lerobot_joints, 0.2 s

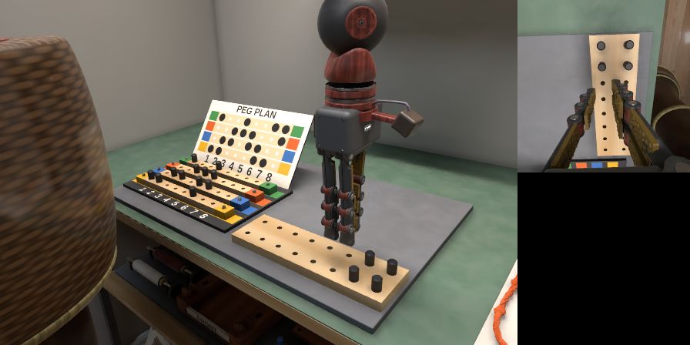R joints 61 35 42 87 1 16 -137, 280 -451 84, 0 0 -100, -97 26 0, 26. Torso joints 446. Camera -222 -579 386, 81 43 -39, 45 -89 -6
{"j1.pos": 61.2, "j2.pos": 35.4, "j3.pos": 41.7, "j4.pos": 86.9, "j5.pos": 0.5, "j6.pos": 15.9, "j7.pos": -136.5, "grip.pos": 20, "t1.pos": 446.4}

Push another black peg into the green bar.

{"j1.pos": 63.2, "j2.pos": 38.5, "j3.pos": 40.2, "j4.pos": 83.1, "j5.pos": -0.8, "j6.pos": 17.8, "j7.pos": -137.4, "grip.pos": 20, "t1.pos": 446.4}
